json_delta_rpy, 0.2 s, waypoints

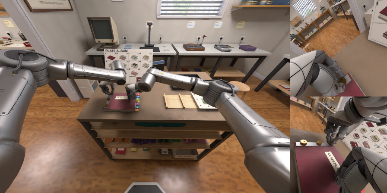R 636 110 43, 1 18 -98, 77 63 12, 0, tips 22 48 87, 18 53 135, 7 47 80, -11 44 72. L 691 262 55, 0 -1 -100, -12 -99 1, 11, tips 16 -35 134, 26 -65 136, 6 -60 136, -11 -47 60. Base. Head 0 42. Camera 136 0 517, 74 0 -67, 0 -100 0

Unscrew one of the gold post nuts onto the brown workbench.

{"right": {"position": {"x": 1.4, "y": -0.3, "z": -8.7}, "rotation": {"roll": -0.4, "pitch": 0.4, "yaw": -0.1}, "thumb": {"thumb_x": -0.4, "thumb_y": 0.0, "thumb_z": 0.4}, "index": {"index_x": -2.7, "index_y": 13.6, "index_z": 2.6}, "middle": {"middle_x": -0.5, "middle_y": -0.1, "middle_z": -0.6}, "ring": {"ring_x": -0.1, "ring_y": -0.1, "ring_z": 0.0}}, "left": {"position": {"x": 2.2, "y": -2.7, "z": -2.2}, "rotation": {"roll": 0.6, "pitch": 0.5, "yaw": 20.5}, "grip": 0.00, "thumb": {"thumb_x": 0.0, "thumb_y": -4.0, "thumb_z": -1.0}, "index": {"index_x": -1.0, "index_y": 3.0, "index_z": -1.0}, "middle": {"middle_x": 0.0, "middle_y": 2.0, "middle_z": -1.0}, "ring": {"ring_x": 0.0, "ring_y": -0.1, "ring_z": 0.0}}, "base": {"forward": 0.2, "left": 0.0, "turn_left": 0.0}, "head": {"pan": 0.2, "tilt": 0.1}}
